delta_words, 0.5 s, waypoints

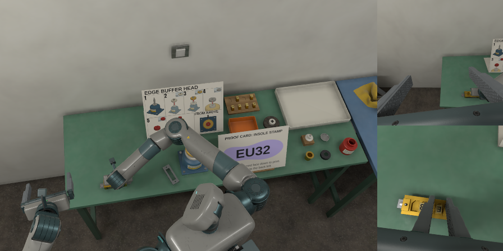R -261 1826 745, -8 90 42, 98 0 18, 26. L -430 1302 507, -25 58 78, 95 -2 32, 128. Base. Camera 1878, 4 87 50, 100 -4 0

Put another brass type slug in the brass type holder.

R right 1 up 45 away 4 ccw 1 open 10 L right 0 tipaway 0 B500500500
